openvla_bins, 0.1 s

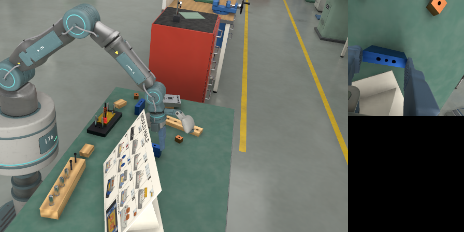R -55 129 1416, 7 87 48, 94 10 -32, 90. Base. Camera 924, 11 -84 -53

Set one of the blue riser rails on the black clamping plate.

128 130 129 130 128 129 254 128 128 128
